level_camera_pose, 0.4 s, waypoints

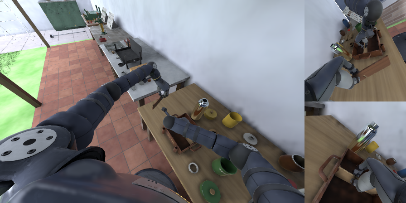R 203 665 325, 11 99 3, 91 -11 40, 0, tips 15 37 123, 24 51 126, 6 53 126, -10 42 56, -22 41 51. L 74 551 513, 0 100 0, -84 0 55, 0, tips 15 -38 124, 24 -52 126, 7 -53 126, -10 -43 56, -22 -42 51. Base. Head 24 50. Camera 718, 0 77 64, 100 0 0
R551666331511599503591489540000t500500500i500500500m500500500r500500500l500500500 L518638378500600500416500555000t500500500i500500500m500500500r500500500l500500500 B500500500 E500500

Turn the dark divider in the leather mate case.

R551667331511599503591489540000t500499500i500499500m500499500r500499501 L519638378t504482494i498511495m499508496
